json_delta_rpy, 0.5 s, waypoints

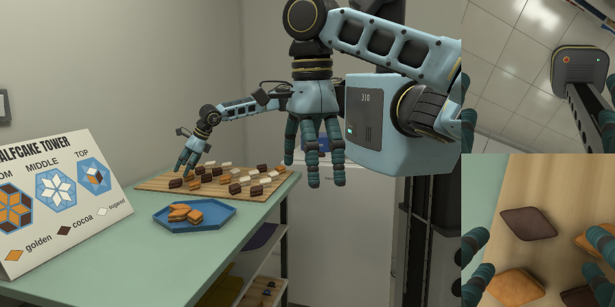R 569 -479 79, 46 -14 -88, -28 -96 0, 81, tips 19 -49 131, 19 49 131, -19 49 131, -19 -49 131. L 360 337 271, 0 0 -100, 0 -100 0, 112, tips 19 66 131, 19 -66 131, -19 -66 131, -19 66 131. Base. Camera 545 885 419, -11 -97 -21, -99 12 -4

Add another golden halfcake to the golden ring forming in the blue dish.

{"right": {"position": {"x": 2.9, "y": -89.1, "z": -14.2}, "rotation": {"roll": -0.3, "pitch": -0.2, "yaw": -3.2}, "grip": 0.74, "thumb": {"thumb_x": 0.0, "thumb_y": -0.2, "thumb_z": 0.0}, "index": {"index_x": 0.0, "index_y": 1.0, "index_z": -0.1}, "middle": {"middle_x": 0.0, "middle_y": -0.5, "middle_z": -0.3}, "ring": {"ring_x": 0.0, "ring_y": -0.1, "ring_z": -0.1}}, "left": {"position": {"x": 0.2, "y": -0.4, "z": 0.0}}, "base": {"forward": -0.1, "left": 0.1, "turn_left": 0.0}}
